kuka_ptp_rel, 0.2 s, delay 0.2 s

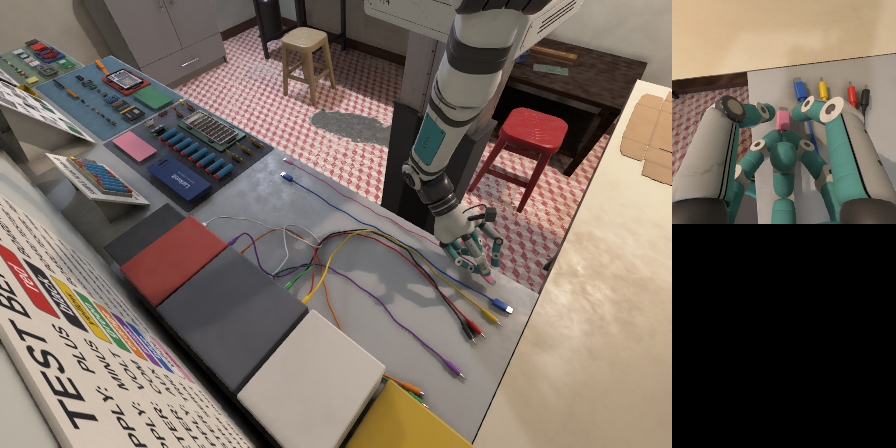R joints -40 85 117 -38 -70 126, 261 360 42, 5 80 -59, 57 -51 -64, 24, tips 0 -29 147, 26 -9 146, 0 10 147, 12 -17 93, -12 1 147. Torso joints 940. Base. Camera 717 393 669, -40 -44 -80, -72 70 -3

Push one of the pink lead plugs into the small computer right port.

PTP_REL {A1 -0.46, A2 -0.47, A3 -1.93, A4 -0.73, A5 1.52, A6 0.27}
GRIP(22.4)
